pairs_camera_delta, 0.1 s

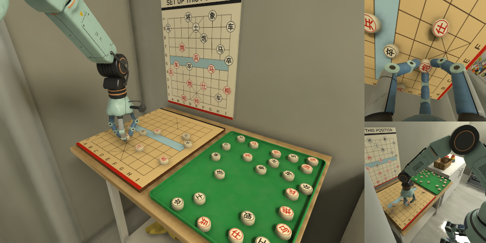R -212 49 765, 3 90 43, -76 30 -58, 26, tips 0 -21 147, 19 10 146, -18 10 147. Base. Camera 413, -4 -90 -43

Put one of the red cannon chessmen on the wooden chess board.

position x=-1 y=+10 z=+6 rotation rx=+0.1 ry=-0.9 rz=-0.4 grip=-15 thumb thumb_x=+0 thumb_y=+4 thumb_z=-2 index index_x=-6 index_y=-2 index_z=-2 middle middle_x=+6 middle_y=-3 middle_z=-2
